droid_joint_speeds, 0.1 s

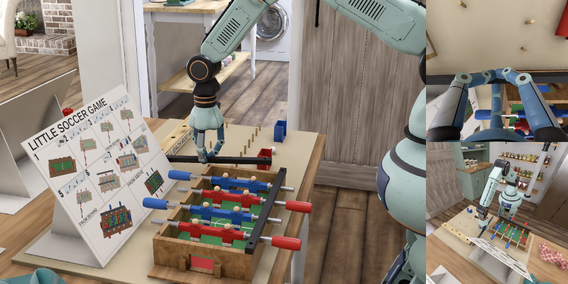R joints 5 48 89 0 38 -152, 549 -52 78, -1 -1 -100, -84 54 0, 8, tips 0 -9 143, 6 0 145, -19 9 146. Torso joints 315. Base. Camera 190 1185 661, 25 -89 -39, -97 -26 -2

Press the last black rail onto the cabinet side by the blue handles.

[-0.05, -0.16, 0.08, -0.02, 0.05, 0.59, 0.88, 0.000, 0.000, 0.000, 0.000, 0.000, 0.000, 0.000, 0.000, 0.000, 0.000, 0.000, 0.000, 0.00]
